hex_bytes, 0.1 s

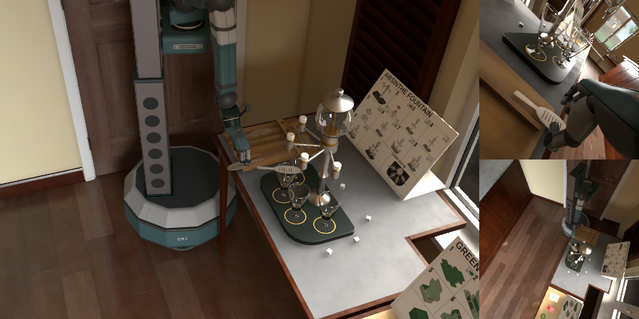R 55 1379 1510, 1 100 0, 40 0 -92, 27, tips 16 18 106, 16 76 108, 6 44 75. Base. Camera 1415, 2 67 74, 100 -4 0

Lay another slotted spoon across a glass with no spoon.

7FF80384F800800800B7E800800800800800800800800800800800800
